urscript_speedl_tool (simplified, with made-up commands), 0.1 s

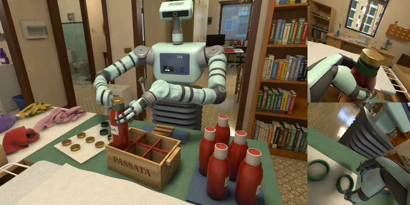R -178 472 934, 0 100 0, 80 0 61, 55, tips 12 5 104, 18 73 106, 3 73 105. L -140 297 654, -90 44 0, 0 1 100, 58, tips 11 -4 105, 17 -74 106, 3 -76 106. Base. Camera 534, -1 36 93, 100 3 0

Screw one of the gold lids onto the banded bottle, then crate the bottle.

right: speedl(in_tool([0.000, 0.000, 0.000, 0.00, 0.00, 0.00]), a=5)
right: rq_move(82)
right: set_thumb([0.000, 0.000, 0.000])
right: set_index([0.000, 0.000, 0.000])
right: set_middle([0.000, 0.000, 0.000])
left: speedl(in_tool([-0.023, -0.001, 0.007, 0.00, 0.00, 0.00]), a=5)
left: rq_move(117)
left: set_thumb([0.000, 0.000, 0.000])
left: set_index([0.000, 0.000, 0.000])
left: set_middle([0.000, 0.000, 0.000])
set_base([0.000, 0.000, 0.00])
